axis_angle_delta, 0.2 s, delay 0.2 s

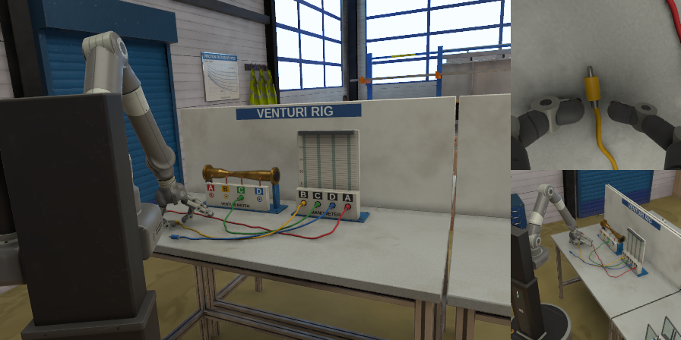R 588 -67 9, 29 -9 -95, 35 -92 19, 23, tips 0 -24 158, 30 119 162, 0 22 160, -30 120 161. Base. Camera -824 -316 479, 98 -4 -20, -5 -100 -6

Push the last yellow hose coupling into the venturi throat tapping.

position: -0.1 -0.1 0.8; gripper: 2.7; thumb: 0.0 -0.3 0.0; index: 0.0 0.6 -0.5; middle: 0.0 0.1 0.0; ring: 0.0 0.5 -0.4
base: 0.0 0.0 0.0
